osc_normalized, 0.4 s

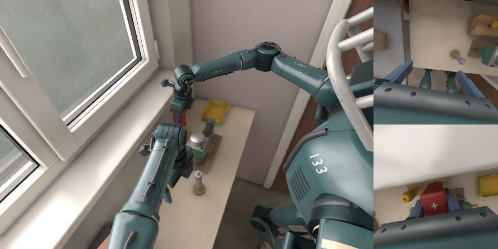R 586 -156 211, 18 2 -98, 14 -99 0, 42. L 418 120 245, 0 0 -100, 0 -100 0, 110. Base. Camera 203 372 817, 39 -59 -71, -87 -50 -7

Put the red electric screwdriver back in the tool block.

[0.004, 0.002, -0.156, 0.000, 0.000, 0.000, 0.38, 0.000, 0.000, 0.000, 0.000, 0.000, 0.000, -1.00, 0.000, 0.000, 0.000]
